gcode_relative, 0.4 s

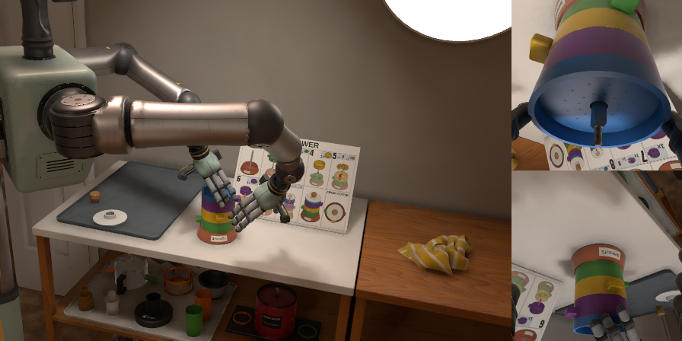R 604 -85 168, -4 54 -84, -100 -7 0, 126, tips 0 -75 145, 23 74 147, 0 74 147, -23 74 147. L 591 122 162, 42 -4 -91, 10 99 1, 103, tips 0 63 145, 23 -78 145, 0 -58 147, -23 -78 145. Base. Camera -217 -1292 937, 51 76 -39, 84 -53 6

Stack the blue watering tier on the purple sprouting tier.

T2 G91 G1 X0.0 Y-0.1 Z7.0 A0.0 B0.0 C0.0 S110.9
T2 M100 (thumb) 0.0 24.3 -2.1
T2 M100 (index) 0.0 -2.1 -1.1
T2 M100 (middle) 0.0 -34.6 -0.4
T2 M100 (ring) 0.0 -1.9 -0.9
